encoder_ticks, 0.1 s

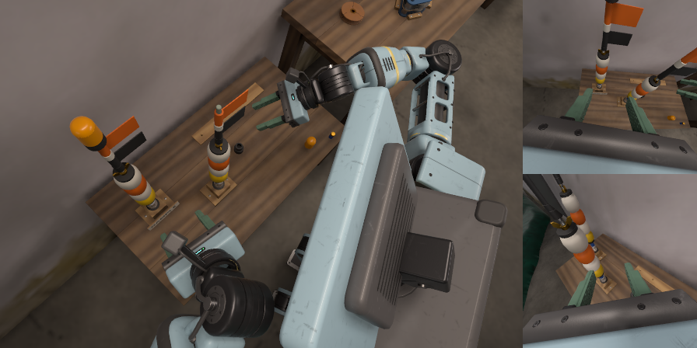R joints 124 84 -85 136 77 -42 -159, 488 -255 971, 65 50 -58, 61 -79 0, 52. L joints 128 35 -52 123 77 -100 -124, 482 101 1127, 63 -31 -71, -44 -90 0, 60. Torso joints 328. Base. Camera 390 144 1698, 3 -33 -94, -89 -44 13
3460,3007,1078,3593,2928,1572,244,52,3500,2444,1461,3448,2922,908,638,60,328,0,0,2048

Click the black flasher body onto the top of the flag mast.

3379,3015,1037,3609,2793,1643,298,52,3500,2444,1460,3448,2921,908,637,60,328,0,0,2048
